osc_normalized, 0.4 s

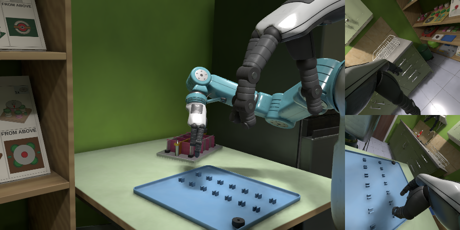R 221 -556 106, 0 0 -100, 67 74 0, 23, tips 15 20 124, 15 74 126, 6 44 74. L 542 5 338, -1 0 -100, -100 0 1, 96, tips 15 12 123, 21 -106 124, 4 -106 125. Base. Camera 857 269 400, -54 -82 -18, -84 54 3

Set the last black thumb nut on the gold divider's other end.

[0.095, 0.329, 0.001, 0.000, -0.006, 0.770, 0.51, 0.000, 0.000, 0.000, 0.000, 0.000, 0.000, 0.000, 0.000, 0.000, 0.000, 0.000, 0.000, 0.000, 0.000, 0.000, -1.00, 0.000, 0.000, 0.000, 0.000, 0.000, 0.000, 0.000, 0.000, 0.000, 0.000, 0.000, 0.000]
